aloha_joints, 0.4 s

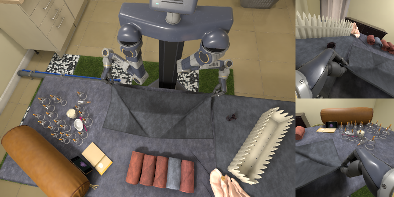R joints 101 0 16 98 50 -114 -49, 131 -424 82, 40 46 -79, 76 -65 0, 0, tips 15 36 125, 17 50 125, 6 45 63, -10 43 56, -22 42 51. L joints 45 -25 59 96 79 -102 -42, 126 339 74, 51 -59 -63, -76 -65 0, 0, tips 11 -46 123, 21 -47 124, 6 -45 63, -10 -43 56, -22 -42 51. Torso joints 479. Camera 653 18 1135, -38 -13 -92, -16 99 -7
[0.778, -0.444, 1.032, 1.669, 1.378, -1.788, -0.739, 0.00, 0.011, -0.046, 0.123, 0.021, -0.047, 0.124, 0.006, -0.045, 0.063, -0.010, -0.043, 0.056, -0.022, -0.042, 0.051, 1.765, -0.002, 0.278, 1.704, 0.876, -1.995, -0.855, 0.00, 0.015, 0.036, 0.125, 0.017, 0.050, 0.125, 0.006, 0.045, 0.063, -0.010, 0.043, 0.056, -0.022, 0.042, 0.051, 0.479]

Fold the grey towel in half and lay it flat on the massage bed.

[0.798, -0.445, 0.926, 1.811, 1.375, -1.751, -0.615, 0.00, 0.016, -0.058, 0.119, 0.019, -0.035, 0.119, 0.006, -0.045, 0.063, -0.011, -0.043, 0.056, -0.021, -0.041, 0.051, 1.652, -0.011, 0.191, 1.834, 0.926, -1.953, -0.655, 0.00, 0.017, 0.051, 0.119, 0.020, 0.035, 0.119, 0.006, 0.044, 0.064, -0.011, 0.043, 0.056, -0.021, 0.041, 0.051, 0.479]
